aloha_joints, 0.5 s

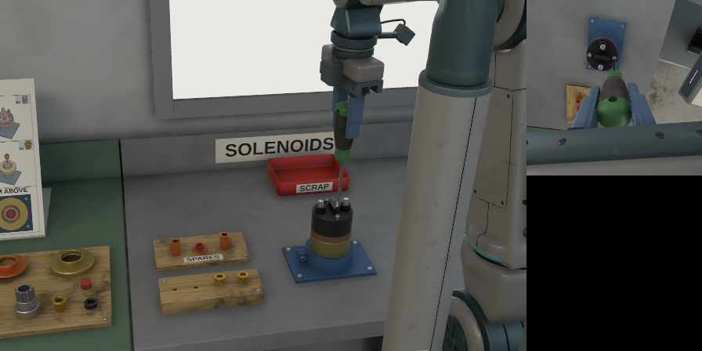R joints -11 5 5 102 0 73 85, 459 118 286, 0 0 -100, -93 -37 0, 31. Torso joints 496. Base. Camera -546 326 730, 88 -7 -47, -6 -100 3
[-0.197, 0.081, 0.094, 1.776, -0.004, 1.282, 1.484, 0.29, 0.496, 0.000, 0.000, 0.000]

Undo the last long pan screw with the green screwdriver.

[-0.222, 0.084, 0.069, 1.787, -0.003, 1.268, 2.036, 0.20, 0.496, 0.000, 0.000, 0.000]
